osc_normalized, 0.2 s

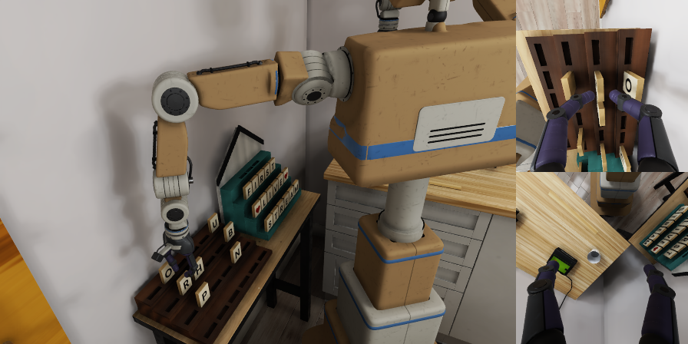R 397 -101 1304, 0 0 -100, 0 100 0, 126, tips 0 -74 146, 0 74 147. L 14 649 931, 8 11 -99, 61 78 13, 22, tips 0 19 146, 0 -19 147. Base. Camera -705 515 1646, 85 -12 -51, -18 -98 -6

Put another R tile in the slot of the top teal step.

[0.001, -0.002, -0.001, 0.000, 0.000, 0.000, -1.00, 0.000, 0.000, 0.000, 0.000, 0.000, 0.000, 0.000, 0.000, 0.000, 0.000, 0.000, 0.000, 0.65, 0.000, 0.000, 0.000, 0.000, 0.000, 0.000, 0.000, 0.000, 0.000]
